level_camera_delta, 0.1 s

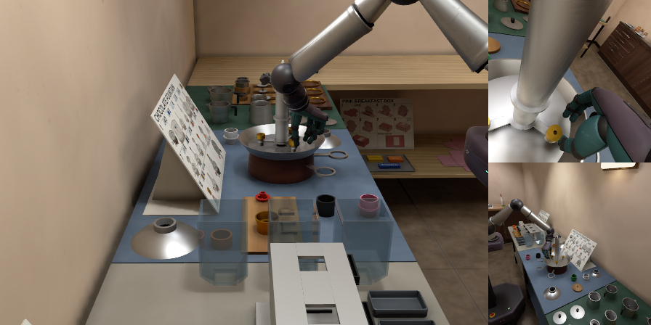R 160 522 1396, -9 99 10, 77 0 64, 29, tips 13 24 124, 24 67 125, 7 68 125, -10 40 66, -22 39 60. Base. Camera 642, 0 39 92, 100 1 0

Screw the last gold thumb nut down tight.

R493500499500500500499t506501501i500500500m500500500r500500499l500500499 B500500500
